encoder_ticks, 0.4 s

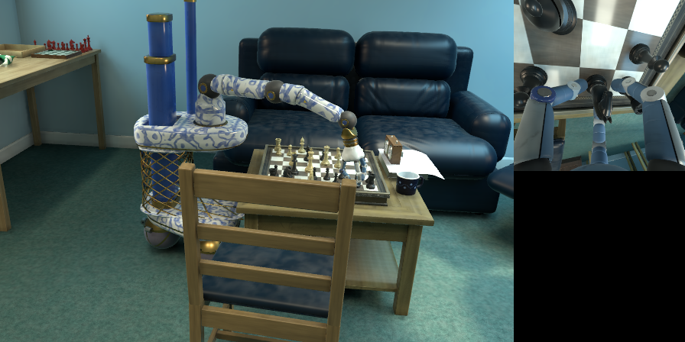R joints 27 80 11 30 -10 56 -2, 720 -280 82, 24 -6 -97, 91 -33 25, 39, tips 0 -28 147, 24 14 147, -24 13 147. Torso joints 289. Base. Camera 471 -2176 839, -8 93 -36, 99 10 3
2351,2961,2174,2389,1936,2684,2027,39,0,-28,147,24,14,147,-24,13,147,289,0,0,2048

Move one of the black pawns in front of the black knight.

2352,2923,2173,2415,1936,2699,2024,34,0,-23,147,20,12,147,-20,12,147,289,0,0,2048
